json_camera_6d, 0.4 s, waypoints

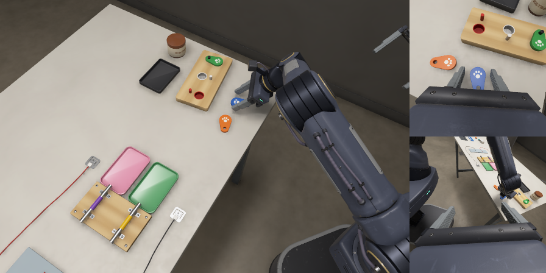R 494 -182 839, -77 59 23, -58 -81 13, 110. L 108 -122 1047, -64 30 70, 18 -83 52, 60. Camera 851, 2 -52 -85
{"right": {"position": [0.494, -0.182, 0.839], "rotation": [-0.266, 0.031, -0.964, -0.577, -0.806, 0.133], "gripper": 0.110}, "left": {"position": [0.108, -0.122, 1.047], "rotation": [-0.745, -0.465, -0.478, 0.183, -0.832, 0.524], "gripper": 0.060}}

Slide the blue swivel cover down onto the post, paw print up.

{"right": {"position": [0.493, -0.182, 0.839], "rotation": [-0.266, 0.032, -0.964, -0.577, -0.806, 0.133], "gripper": 0.110}, "left": {"position": [0.107, -0.118, 1.054], "rotation": [-0.745, -0.465, -0.478, 0.184, -0.833, 0.523], "gripper": 0.060}}
